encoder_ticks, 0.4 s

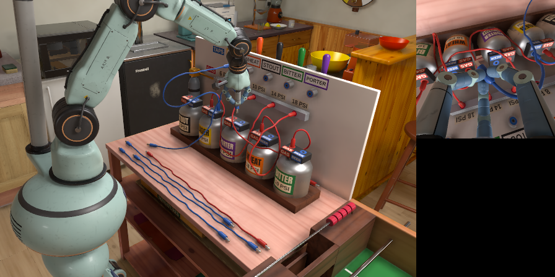R joints 15 21 93 22 51 -79, 557 -74 344, 26 21 -94, 57 76 33, 8, tips 0 -9 143, 13 4 145, -13 3 145. Torso joints 311. Base. Camera -305 -945 844, 57 67 -47, 78 -63 3
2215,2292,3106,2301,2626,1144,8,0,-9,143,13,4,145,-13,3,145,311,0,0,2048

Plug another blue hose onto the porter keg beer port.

2194,2400,3054,2534,2557,1042,0,0,-7,142,-7,0,134,7,0,134,311,0,0,2048
